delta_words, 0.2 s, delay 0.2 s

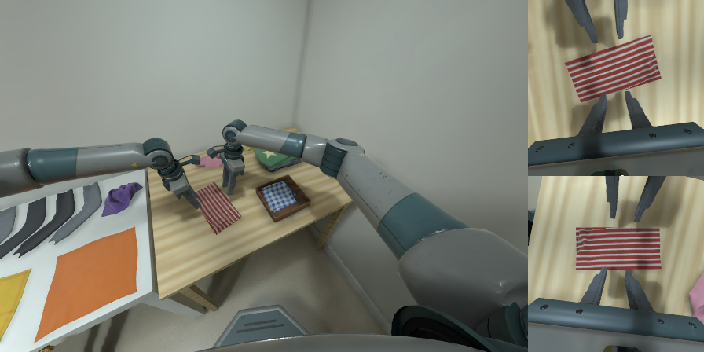R -153 579 471, -23 96 -14, -50 1 86, 40. L -270 578 406, 12 99 7, 50 0 -87, 40. Base. Camera 659, 0 73 68, 100 0 0

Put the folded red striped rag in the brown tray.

R left 19 down 45 near 1 tipnear 1 ccw 9 tipleft 2 L right 15 down 19 near 1 ccw 9 B500500500
